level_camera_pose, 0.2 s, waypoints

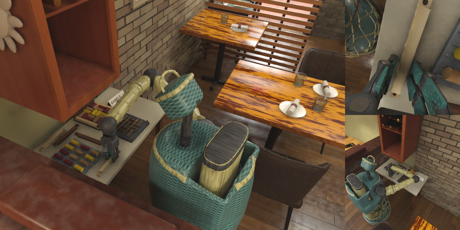R -277 1172 1032, 0 100 0, -91 -1 42, 32. Base. Camera 1202, 3 64 77, 100 -5 0
R431793508500600500409499542032 B500500500

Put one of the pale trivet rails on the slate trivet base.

R431793508500600501409499542011
